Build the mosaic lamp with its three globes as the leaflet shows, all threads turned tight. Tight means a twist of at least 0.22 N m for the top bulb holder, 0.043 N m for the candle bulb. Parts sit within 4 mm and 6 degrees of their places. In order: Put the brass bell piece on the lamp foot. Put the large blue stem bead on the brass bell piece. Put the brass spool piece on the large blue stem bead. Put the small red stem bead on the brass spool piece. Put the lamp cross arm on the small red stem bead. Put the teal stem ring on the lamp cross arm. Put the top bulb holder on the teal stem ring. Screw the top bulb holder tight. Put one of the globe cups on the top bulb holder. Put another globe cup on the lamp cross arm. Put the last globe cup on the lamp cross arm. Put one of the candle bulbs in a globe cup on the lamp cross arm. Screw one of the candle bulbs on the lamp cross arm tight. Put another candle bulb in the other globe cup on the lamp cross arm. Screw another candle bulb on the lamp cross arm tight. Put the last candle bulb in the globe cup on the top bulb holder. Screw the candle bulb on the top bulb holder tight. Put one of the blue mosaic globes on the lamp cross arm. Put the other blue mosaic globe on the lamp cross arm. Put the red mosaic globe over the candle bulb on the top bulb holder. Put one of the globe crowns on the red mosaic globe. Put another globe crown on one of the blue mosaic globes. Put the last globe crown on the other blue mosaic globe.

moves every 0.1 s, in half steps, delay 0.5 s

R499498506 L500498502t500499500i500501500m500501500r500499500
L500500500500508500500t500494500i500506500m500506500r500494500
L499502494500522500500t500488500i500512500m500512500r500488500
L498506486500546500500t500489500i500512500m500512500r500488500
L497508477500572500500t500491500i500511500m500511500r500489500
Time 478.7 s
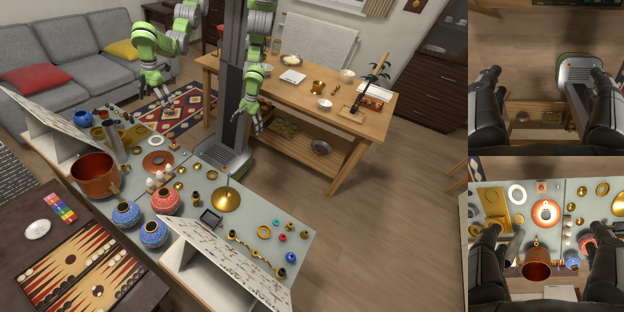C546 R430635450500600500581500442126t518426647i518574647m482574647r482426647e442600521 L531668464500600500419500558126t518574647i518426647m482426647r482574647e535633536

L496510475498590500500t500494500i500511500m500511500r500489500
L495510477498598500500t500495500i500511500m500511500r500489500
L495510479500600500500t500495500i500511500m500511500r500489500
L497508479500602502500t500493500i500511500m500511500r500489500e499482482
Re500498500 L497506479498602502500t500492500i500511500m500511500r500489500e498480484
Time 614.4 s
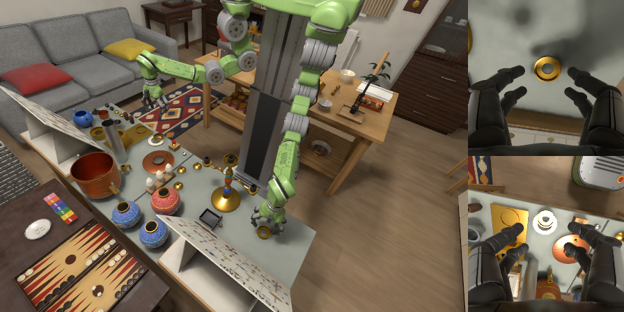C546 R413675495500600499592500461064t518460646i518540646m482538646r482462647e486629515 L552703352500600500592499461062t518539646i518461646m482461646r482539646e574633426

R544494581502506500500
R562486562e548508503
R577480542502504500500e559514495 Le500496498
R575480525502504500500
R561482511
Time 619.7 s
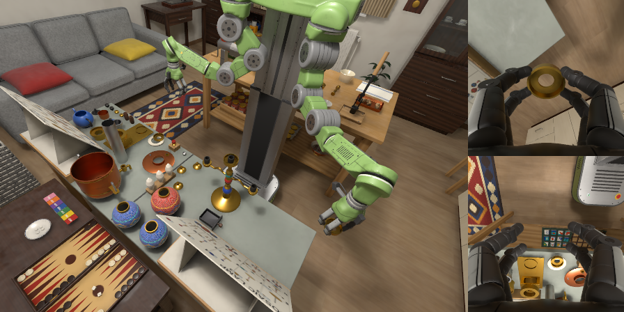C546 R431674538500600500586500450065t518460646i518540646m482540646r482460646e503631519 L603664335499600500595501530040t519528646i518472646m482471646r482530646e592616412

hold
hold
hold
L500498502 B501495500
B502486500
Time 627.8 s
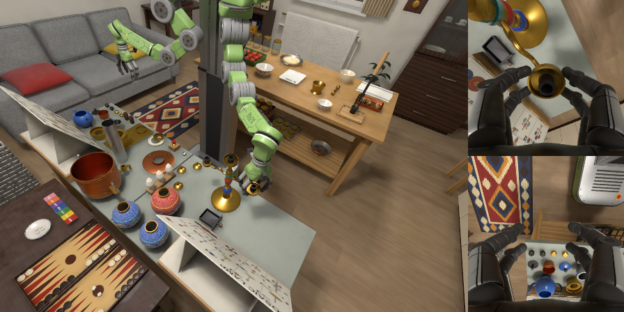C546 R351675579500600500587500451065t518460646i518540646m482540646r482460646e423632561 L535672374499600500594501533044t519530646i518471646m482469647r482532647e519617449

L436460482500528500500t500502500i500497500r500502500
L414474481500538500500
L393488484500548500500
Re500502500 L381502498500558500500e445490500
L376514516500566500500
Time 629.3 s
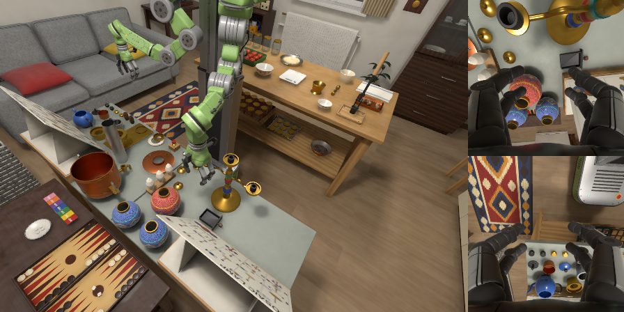C546 R350675579500600500587500450065t518460646i518540646m482540646r482460646e423632561 L479669385500600499568499427063t519540646i518461646m482460646r482540646e497614458

L436538604502546502500
L438538604502536500500
L438536604502522500500
L436534604
L436532606
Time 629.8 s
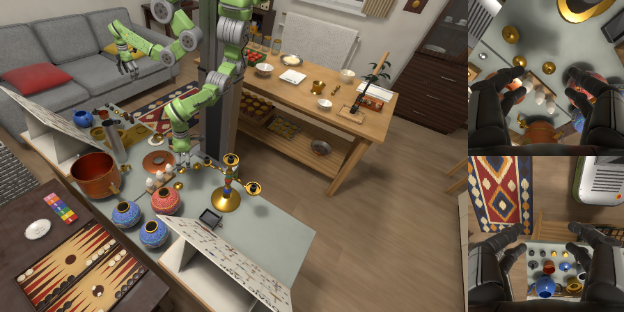C546 R350675579500600500587500451065t518460646i518540646m482540646r482460646e423633561 L461680411501600499514499401063t519540646i518461646m482460646r482540646e494624478

L436532606
L434530603
L434530605
L432526605
L432526603
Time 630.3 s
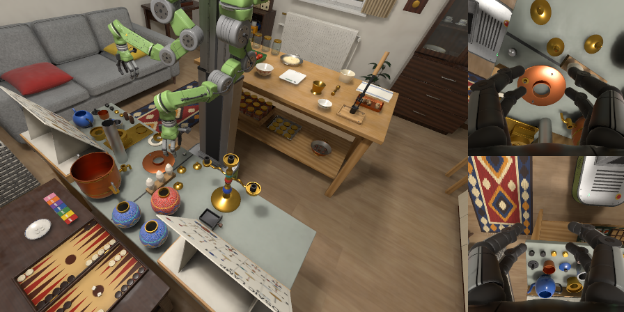C546 R350675579500600500587500451065t518460646i518540646m482540646r482460646e423632561 L443689437501600499491499400063t519540646i518461646m482460646r482540646e495630493

L435522597
L440522592
L451516573
L464510551
L479504529
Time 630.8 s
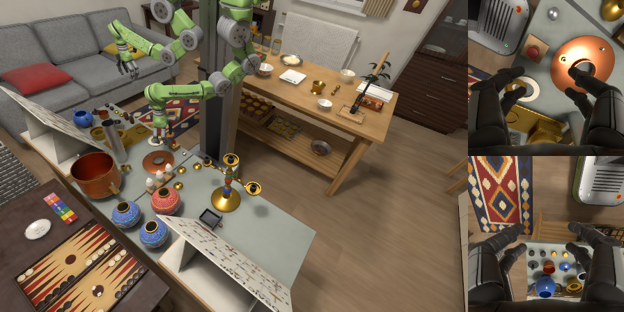C546 R350675579500600500587500451065t518460646i518540646m482540646r482460646e423632561 L426697465501600499491499400063t519540646i518461646m482460646r482540646e495636499

hold
hold
hold
hold
hold
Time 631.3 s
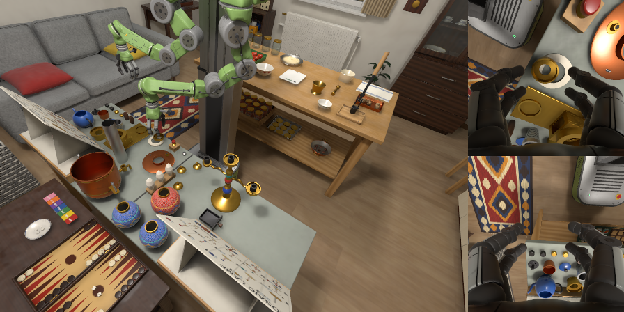C546 R350675579500600500587500451065t518460646i518540646m482540646r482460646e423632561 L413701484501600499491499400063t519540646i518461646m482460646r482540646e488639501

L502500498
hold
L502500498
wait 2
L502516498
L502536498
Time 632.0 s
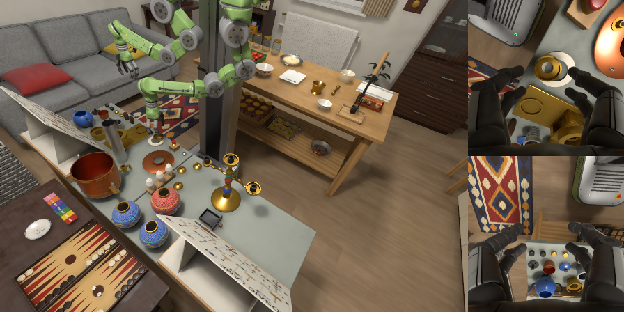C546 R350675579500600500587500451065t518460646i518540646m482540646r482460646e423632561 L412701484500600500492500400063t519540646i518461646m482460646r482540646e487639501

L502548498
L502546500
L502540500
L502532500t500497500i500503500m500503500r500497500
L502518500t500492500i500508500m500508500r500492500
L504508501t500488500i500512500m500512500r500488500
Lt500488500i500512500m500512500r500488500
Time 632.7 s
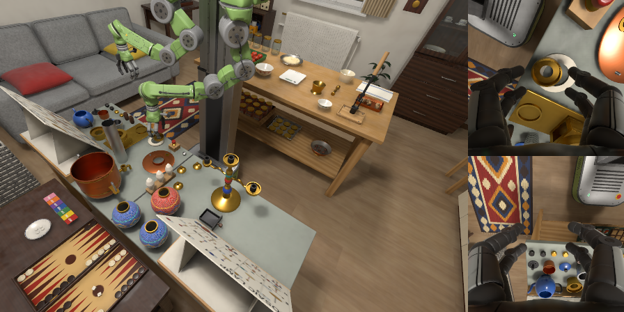C546 R350675579500600500587500451065t518460646i518540646m482540646r482460646e423632561 L412707484500600500492500400063t519540646i518461646m482460646r482540646e487641501

Lt500498500i500504500m500504500r500496500
Lt500495499i500510498m500510498r500490498
Lt500489497i500518495m500518495r500483495
Lt500487496i500520494m500520494r500480494
hold
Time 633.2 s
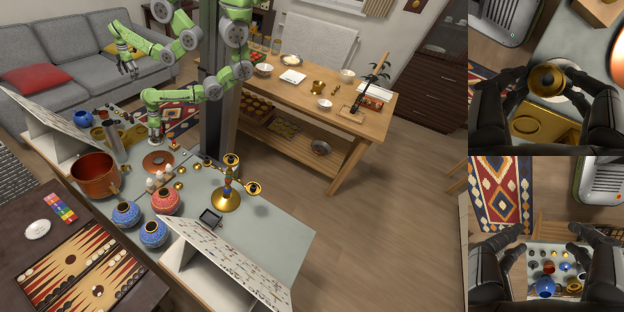C546 R350675579500600500587500451065t518460646i518540646m482540646r482460646e423632561 L412715484500600500492500400049t519532646i518467646m482467646r482533646e487643501

L502494500i500518495m500517495
L502476498500496500500
L505456493500492500500
L515440478500482500500
L526432459500472500500
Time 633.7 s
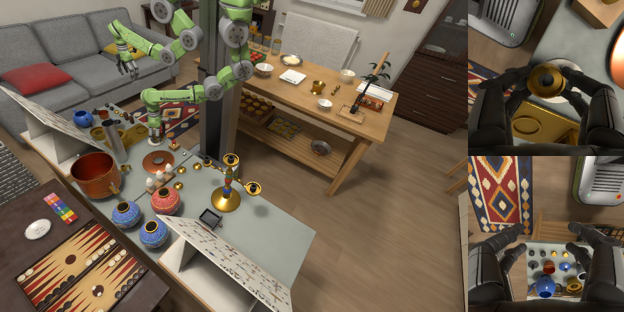C546 R350675579500600500587500451065t518460646i518540646m482540646r482460646e423632561 L412715484500600500492500400041t519529646i518471646m482471646r482529646e487643501

L542430436500460500500
L555430417500448500500
L563436406500436498500
L568440399500428498500
L570446395498422498500
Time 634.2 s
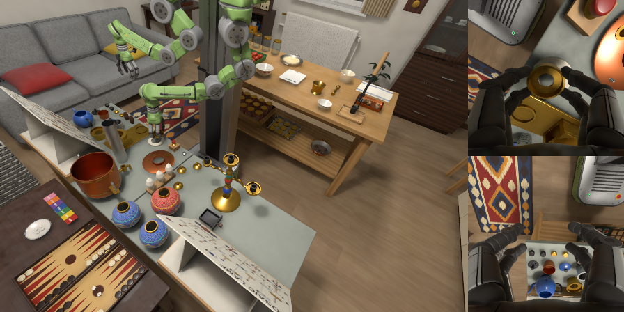C546 R350676579500600500587500451065t518460646i518540646m482540646r482460646e423632561 L414705481500600500501500400041t519528646i518471646m482471646r482529646e488641501

L572448396498420498500e503478480
L572448398500418498500e500478474
Re500500500 L574448398500416498500e497476467
L578448398498418498500
L582446401498422498500
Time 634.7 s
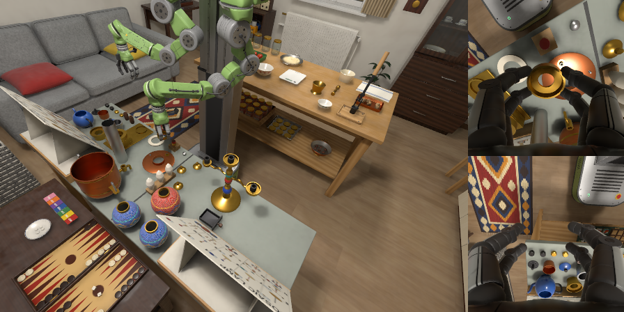C546 R350675579500600500587500451065t518460646i518540646m482540646r482460646e423632561 L429688458499600500551501414041t519528646i518471646m482471646r482529646e494637499

L584442410500426498500
L587438416500430498500
L596440425498436498500
L603448435498446498500
L605468449498462498500
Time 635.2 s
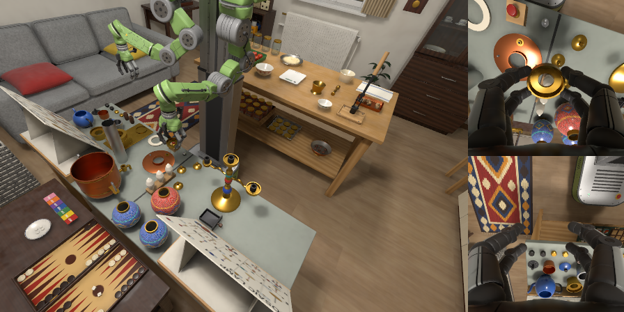C546 R350675579500600500587500451065t518460646i518540646m482540646r482460646e423632561 L448675432499600500595501470041t519528646i518471646m482471646r482529646e494632492

L604486457498476498500
L583502470500488498500
L559508483
L531506493
hold
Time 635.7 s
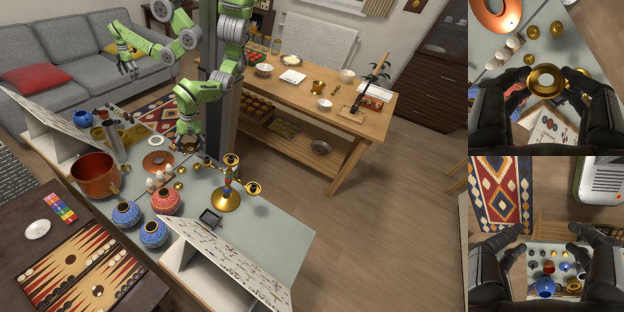C546 R350675579500600500587500451065t518460646i518540646m482540646r482460646e423632561 L474661411499600500596501528041t519528646i518471646m482471646r482529646e498623480

hold
hold
hold
hold
L499498504
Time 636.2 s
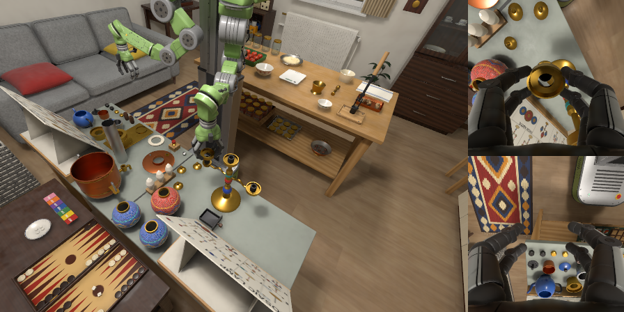C546 R350675579500600500587500451065t518460646i518540646m482540646r482460646e423632561 L488662406500600500595500533041t519528646i518471646m482471646r482529646e501623478

hold
hold
hold
L502510500500500502500e502504498
L502522498e502510498
L502526498e502512500
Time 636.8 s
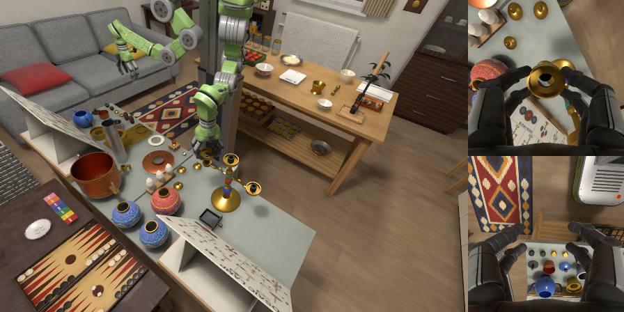C546 R350675579500600500587500451065t518460646i518540646m482540646r482460646e423632561 L488662406500600500595500533041t519528646i518471646m482471646r482529646e501623478

L500524500500500500500
L502524502
L502524502
L502522502
L502518502
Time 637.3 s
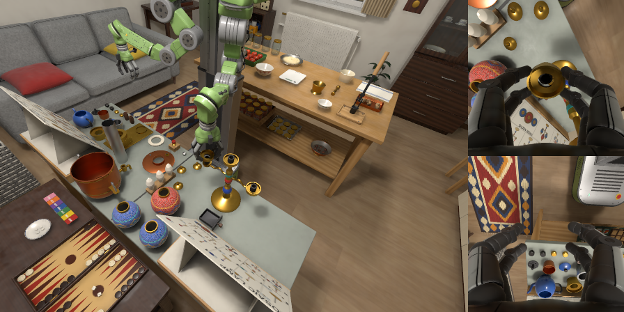C546 R350675579500600500587500451065t518460646i518540646m482540646r482460646e423632561 L487665406500600500595500533041t519528646i518471646m482471646r482529646e501624478

L502510502
hold
hold
Lt500494499i501509498m501509498r501490498
L502498502t500501500i500501500m500501500r500499500
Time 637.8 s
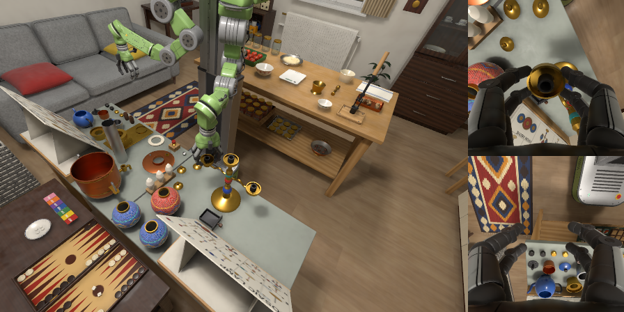C546 R350675579500600500587500451065t518460646i518540646m482540646r482460646e423632561 L488671406500600501595500533041t519528646i518471646m482471646r482529646e501628479

Li500499500m500499500r500501500
L500496502t500501500i500499500m500499500r500501500
L500482502t500502500i500498500m500498500r500502500
L498464500t500503500i500498500m500498500r500502500
L486456496t500508500i500492500m500492500r500508500
L470456487i500493500m500493500r500506500
L443464477t499504500i500495500m500495500
L418474467500504500500t499497500i500504500m500504500r500496500
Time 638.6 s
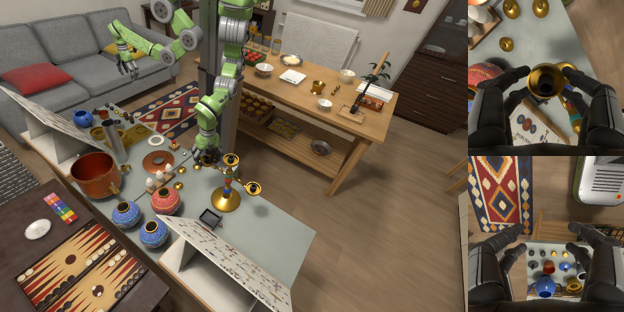C546 R350675579500600500587500451065t518460646i518540646m482540646r482460646e423632561 L487672406500600501595500533046t519530646i518469646m482469646r482531646e501629479

L398494464500520500500t499490500i500510500m500510500r500490500e455482451
L386512467500540502500t500488500i500512500m500512500r500488500e448486454
Re500500500 L384536475498558502500t500497499i500505499m500505499r500495499e447502462
L387554485498570502500t500499500i500501500m500501500r500499500
L391568496498572502500t500499500i500501500m500501500r500499500
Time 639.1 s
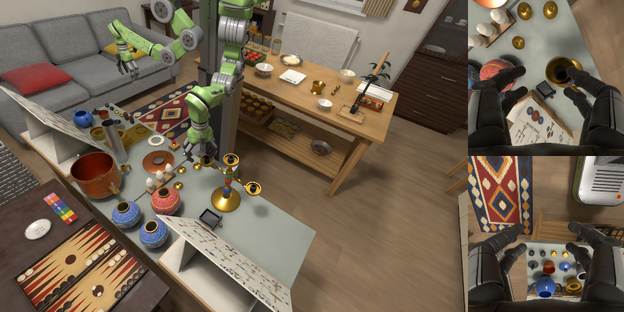C546 R350675579500600500587500451065t518460646i518540646m482540646r482460646e423632561 L479662403500600501595500532060t519538646i518462646m482462646r482538646e498623474

L396574503497566504500t500493499i500509498m500509498r500491498
L404574504497544504500t500499500i500501500m500501500r500499500
L413566503495522503500t500499500i500503500m500502500r500498500
L433552504497508504500t500494499i500509498m500508498r500492498
L453536503497504504500t500499500i500502500m500502500r500498500
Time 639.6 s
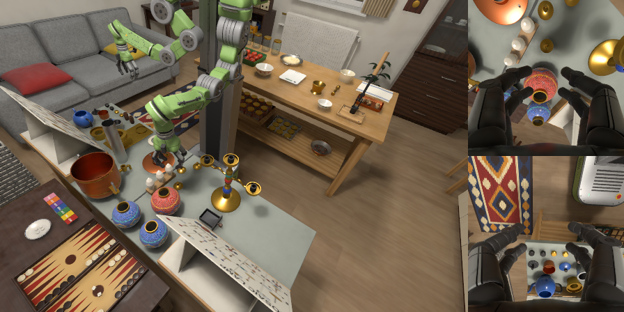C546 R350675579500600500587500451065t518460646i518540646m482540646r482460646e423632561 L450670395501600501599499488041t518529646i518472646m482472646r482528646e485621463

L478518501t500501501i500497501m500497501r500503501
hold
Lt500502501
hold
hold
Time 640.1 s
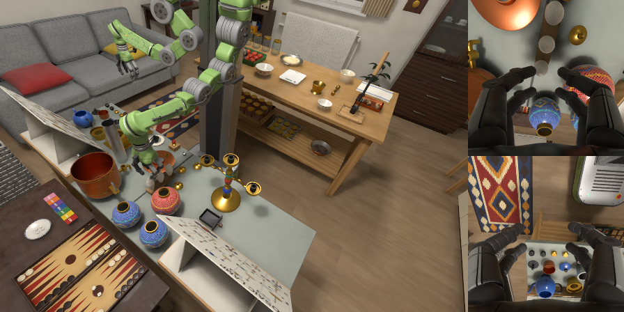C546 R350675579500600500587500451065t518460646i518540646m482540646r482460646e423632561 L427686396501600501592499461026t518522645i518480645m482479645r482521645e473624458

hold
hold
hold
hold
L502516500
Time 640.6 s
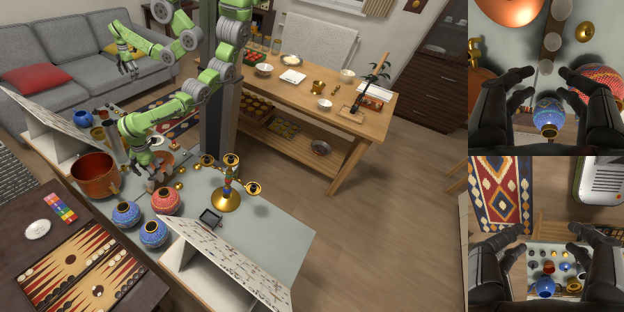C546 R350675579500600500587500451065t518460646i518540646m482540646r482460646e423632561 L426688396500600500592500461034t518525647i518475646m482475646r482526646e471625458

L502534500
L502548502
L502550502500498500500
L502550502
L502544500
L502534500
L502526502t500497500i500502500m500502500r500498500e497496495
L502516500t500491500i500508500m500508500r500492500e497492495
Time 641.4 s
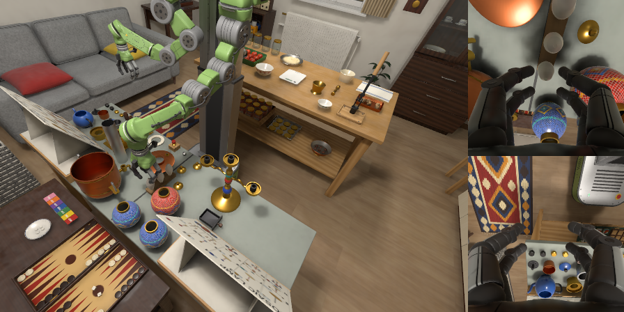C546 R350675579500600500587500451065t518460646i518540646m482540646r482460646e423632561 L426694396500600500592500461034t518525647i518475646m482474646r482526646e471627458

L502506500t500488500i500512500m500511500r500489500e498496498
Lt500489500i500512500m500511500r500489500e500502500
Lt500494500i500505500m500505500r500494500
Lt500499500m500501500r500499500
Lt500493497i500509496m500510496r500491496
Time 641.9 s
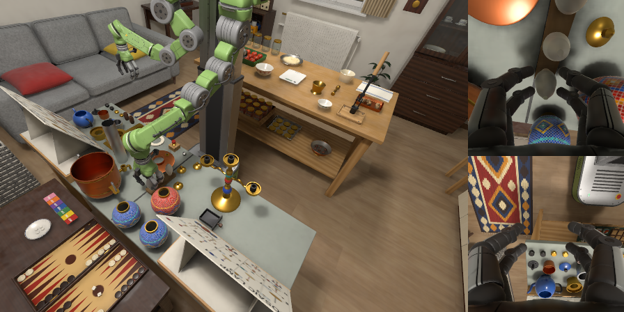C546 R350675579500600500587500451065t518460646i518540646m482540646r482460646e423632561 L426705396500600500592500462034t518525647i518475646m482475646r482525646e470628457

Lt500487494i500518492m500519492r500483492
Lt500484492i500523489m500524489r500477490
Lr500479491
Lm500521490
hold
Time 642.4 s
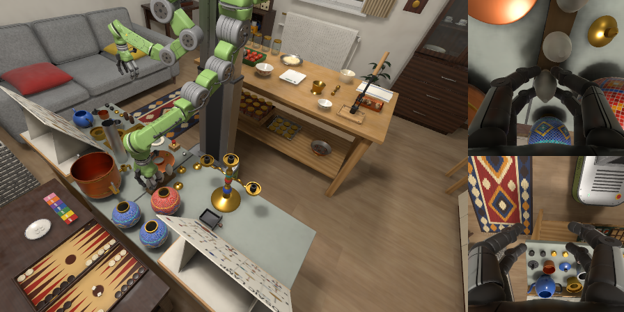C546 R350675579500600500587500451065t518460646i518540646m482540646r482460646e423632561 L426706395500600500592500462013t518514647i518485647m482483647r482516647e470628457

hold
L502498502
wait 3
L502486502
L502472502
L502466500
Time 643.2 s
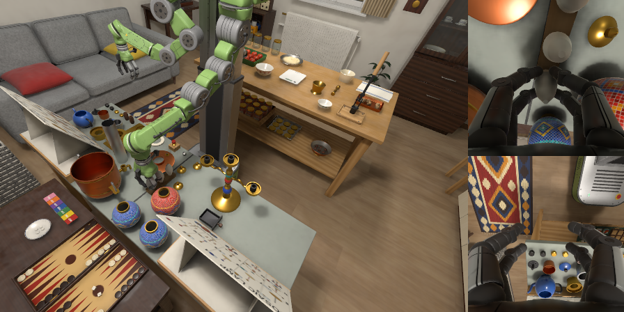C546 R350675579500600500587500451065t518460646i518540646m482540646r482460646e423632561 L426706396500600500592500462007t519511646i518488646m482486646r482513646e470628457

L506468499
L519464497
L535456495500498500500
L558442492502488500500
L575426487500474500500
L588416483500458498500
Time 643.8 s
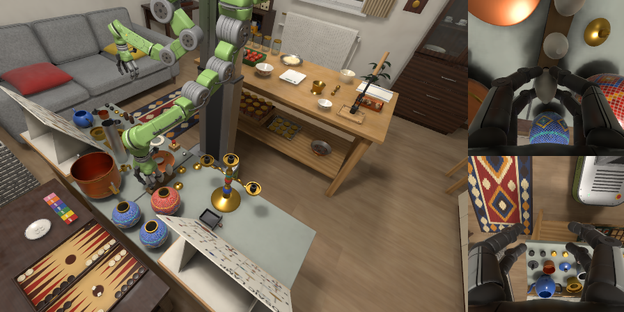C546 R350675579500600500587500451065t518460646i518540646m482540646r482460646e423632561 L426701396500600500592500462007t519511646i518488646m482486646r482513646e471627458

L594412480502446498500
L597412476502436498500
L599414474502430498500
L601418471502424498500
L606422467502418498500
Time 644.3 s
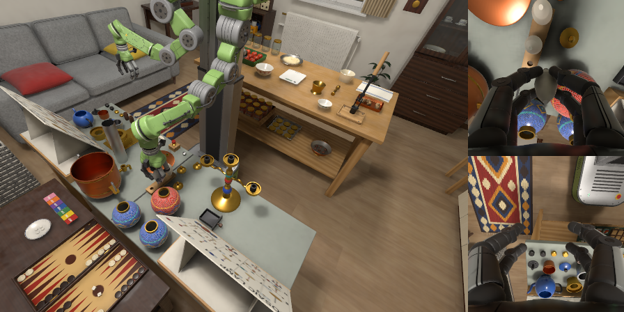C546 R350675579500600500587500451065t518460646i518540646m482540646r482460646e423632561 L439686393499600499596500474007t519511646i518488646m482486646r482513645e478627460

L609428464500416498500
Re500502500 L611432462500416498500e541454470
L613438458500416500500
L615448459500418500500
L619462463502420498500
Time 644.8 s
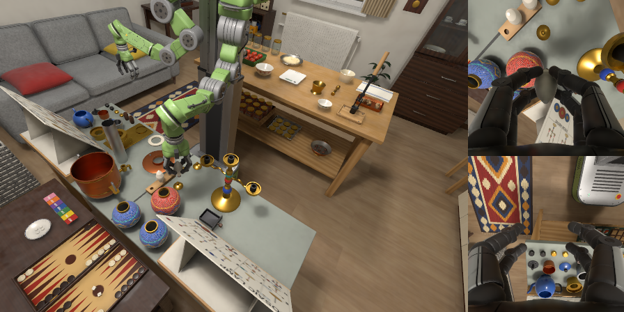C546 R350675579500600500587500451065t518460646i518540646m482540646r482460646e423632561 L467662386499600500591501540007t519511646i518488646m482486646r482513645e490619457

L624470468500424498500
L629486477500428498500t499487494i501520490m501521490r501480491
L629500489498434500500i501520490m501521490r501480491
L621514502498446500500i501520490m501521490r501480491
L608522510498458498500i501520490m501521490r501480491
